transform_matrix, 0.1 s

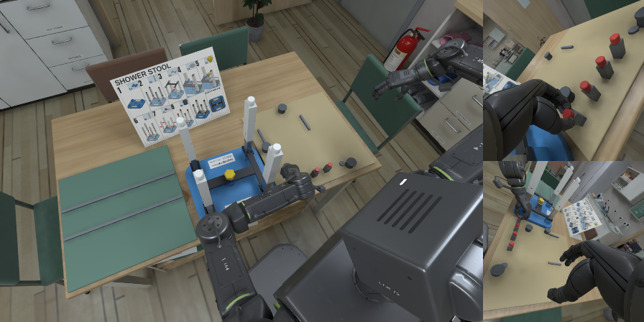R 314 -586 1041, 0 0 -100, 74 67 -1, 52, tips 12 7 104, 20 72 106, 5 72 105, -9 34 56, -18 32 50. L 347 -219 808, 0 0 -100, -79 62 0, 14, tips 13 -23 104, 20 -50 105, 5 -50 105, -9 -34 55, -18 -33 50. Base. Camera 182 183 1683, 35 -31 -88, -63 -77 2
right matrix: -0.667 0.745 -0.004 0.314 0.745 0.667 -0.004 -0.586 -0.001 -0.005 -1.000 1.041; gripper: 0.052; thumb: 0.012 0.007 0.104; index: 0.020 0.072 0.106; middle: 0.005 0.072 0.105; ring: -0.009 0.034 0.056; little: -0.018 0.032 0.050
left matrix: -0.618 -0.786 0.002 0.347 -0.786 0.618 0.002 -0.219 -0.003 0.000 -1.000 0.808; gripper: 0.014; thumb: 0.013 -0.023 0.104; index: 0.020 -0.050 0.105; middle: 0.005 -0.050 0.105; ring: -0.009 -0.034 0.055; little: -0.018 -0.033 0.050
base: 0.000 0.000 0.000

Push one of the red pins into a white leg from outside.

right matrix: -0.667 0.745 -0.004 0.314 0.745 0.667 -0.005 -0.586 -0.001 -0.006 -1.000 1.041; thumb: 0.013 0.007 0.104; middle: 0.005 0.071 0.105; little: -0.018 0.032 0.049
left matrix: -0.618 -0.786 -0.003 0.347 -0.786 0.618 -0.001 -0.219 0.003 0.002 -1.000 0.830; gripper: 0.000; thumb: 0.014 -0.034 0.101; index: 0.019 -0.045 0.104; middle: 0.005 -0.047 0.103; ring: -0.009 -0.034 0.053; little: -0.018 -0.033 0.048
